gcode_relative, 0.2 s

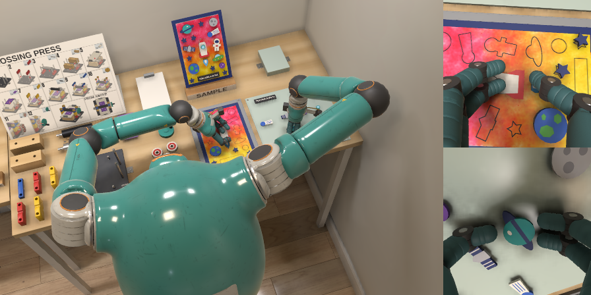R 359 -456 1, 0 -1 -100, -87 49 -1, 39, tips 0 -28 130, 12 27 131, -12 28 131. L 384 -214 36, 2 -58 -81, -100 -1 -1, 25, tips 0 22 145, 12 -21 146, -12 -20 146. Base. Camera -483 -23 1381, 52 -10 -85, -26 -96 -4

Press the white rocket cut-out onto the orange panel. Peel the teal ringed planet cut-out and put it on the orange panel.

T1 G91 G1 X0.0 Y-0.3 Z-2.8 A0.0 B0.0 C0.0 S39.2
T2 G91 G1 X0.6 Y0.0 Z-5.4 A0.0 B0.0 C0.0 S26.4
